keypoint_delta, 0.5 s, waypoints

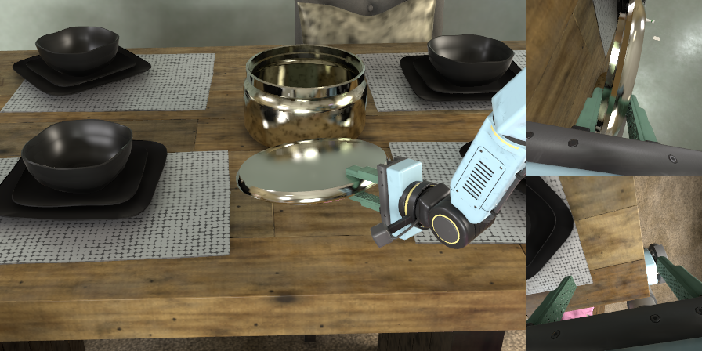R 829 502 1105, 0 100 0, 100 0 1, 110. L 140 599 988, -60 20 77, -12 -98 16, 32. Camera 717, -1 51 86, 100 2 0

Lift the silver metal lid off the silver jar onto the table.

R500500500 L498555492503534495496473505
